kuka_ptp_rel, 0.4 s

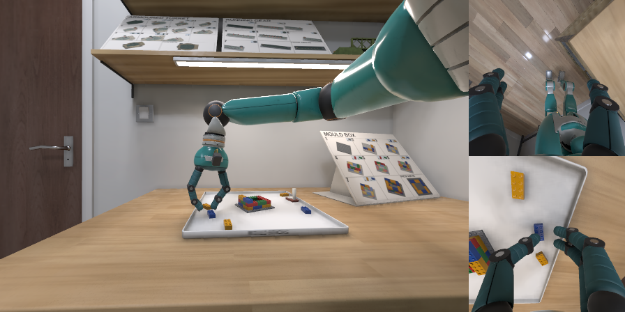R joints 92 88 -65 109 98 -79 -20, 493 -307 38, 5 10 -99, 44 89 11, 21, tips 0 -19 146, 12 19 147, -12 18 147. L joints 138 69 -84 103 -63 95 -26, 470 156 219, 0 0 -100, 0 -100 0, 126, tips 0 75 145, 12 -74 147, -12 -74 147. Torso joints 384. Base. Head -46 0. Camera 158 -65 161, 70 -72 0, -72 -70 0

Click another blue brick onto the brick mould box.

R: PTP_REL {A1 1.49, A2 -2.06, A3 -1.04, A4 -1.38, A5 -1.66, A6 -5.27, A7 0.95}
R: GRIP(20.5)
